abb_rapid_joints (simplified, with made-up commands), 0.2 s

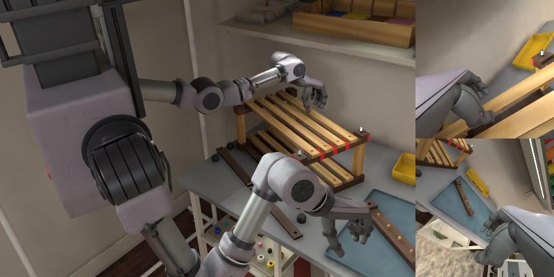R joints 8 6 137 -6 -104 -20, 427 -337 273, 7 -37 -93, 98 18 1, 42, tips 15 18 124, 23 75 126, 5 75 126, -11 40 66, -27 38 59. L joints 61 -1 36 4 -58 2, 780 245 227, 4 -9 -100, -100 -1 -4, 35, tips 15 -22 124, 23 -72 125, 5 -72 125, -13 -72 122, -34 -73 109. Torso joints 689. Base. Camera -13 -759 924, 29 79 -54, 91 -41 -11
T_ROB_R: MoveAbsJ [7.6,5.8,137.2,-5.9,-103.8,-20.0], v10, fine, tool0;
T_ROB_R: g_MoveTo 42.1;
T_ROB_R: Set_thumb [14.6,18.2,124.4];
T_ROB_R: Set_index [23.0,75.2,125.7];
T_ROB_R: Set_middle [5.0,75.3,125.8];
T_ROB_R: Set_ring [-11.3,40.0,66.0];
T_ROB_R: Set_little [-27.0,37.6,59.2];
T_ROB_L: MoveAbsJ [61.2,-0.9,36.0,3.5,-57.9,1.7], v10, fine, tool0;
T_ROB_L: g_MoveTo 35.3;
T_ROB_L: Set_thumb [15.0,-21.8,124.4];
T_ROB_L: Set_index [22.7,-72.2,125.5];
T_ROB_L: Set_middle [5.0,-72.0,125.3];
T_ROB_L: Set_ring [-13.0,-71.9,121.7];
T_ROB_L: Set_little [-33.5,-73.1,109.5];
Set_torso [688.5];
Set_base [0.0,0.0,0.0];

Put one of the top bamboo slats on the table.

T_ROB_R: Set_index [23.5,75.2,125.7];
T_ROB_R: Set_ring [-11.4,40.4,66.2];
T_ROB_R: Set_little [-27.4,37.9,59.5];
T_ROB_L: MoveAbsJ [60.6,-0.7,34.8,3.8,-56.1,1.4], v80, fine, tool0;
T_ROB_L: g_MoveTo 35.7;
T_ROB_L: Set_thumb [15.0,-21.2,124.5];
T_ROB_L: Set_index [22.7,-72.0,125.1];
T_ROB_L: Set_ring [-13.4,-71.9,121.7];
T_ROB_L: Set_little [-33.6,-73.5,109.4];
Set_base [-0.2,0.1,0.0];
